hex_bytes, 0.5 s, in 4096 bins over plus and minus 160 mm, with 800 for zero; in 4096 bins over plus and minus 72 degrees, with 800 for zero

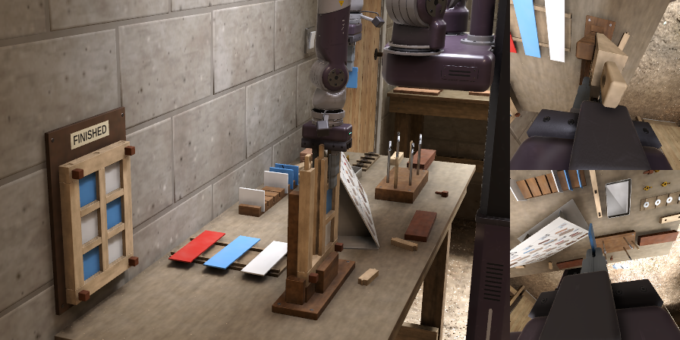R 269 338 2275, 0 100 -1, 37 0 93, 4. L 152 479 1603, 0 100 -1, 93 0 -37, 21. Base. Camera 710, 0 27 96, 100 -1 0

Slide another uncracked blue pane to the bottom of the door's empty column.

800800800800800800FF8800801809800800800A2F800800800
